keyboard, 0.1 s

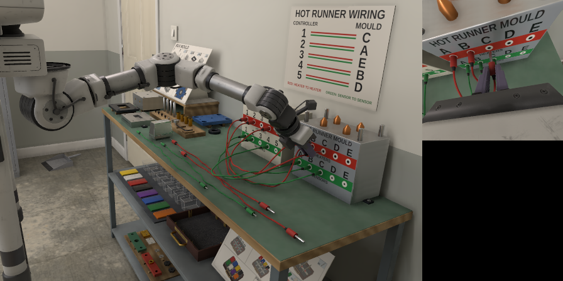R 302 372 1015, 60 71 36, 50 1 -86, 14. Base. Camera 505, 1 32 95, 100 -3 0

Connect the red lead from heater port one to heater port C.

> d3 w2 q1 x13
